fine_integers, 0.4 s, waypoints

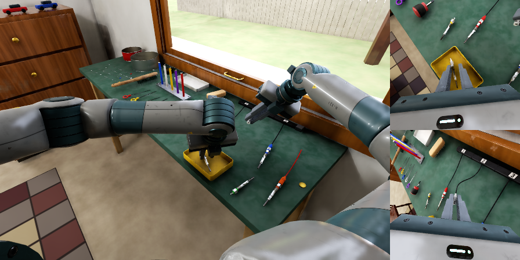R 756 -402 66, 42 45 -79, -14 -83 -55, 11. L 607 -248 24, 45 13 -88, 26 -97 -1, 23. Camera 110 -277 516, 78 10 -62, 9 -99 -5
75558,-40153,6598,-25320,3394,-5020,1097,60653,-24755,2435,-29576,-3923,-7344,2302

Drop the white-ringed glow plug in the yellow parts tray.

75566,-40178,6608,-25319,3394,-5025,0,60632,-24735,3099,-29576,-3920,-7343,2301
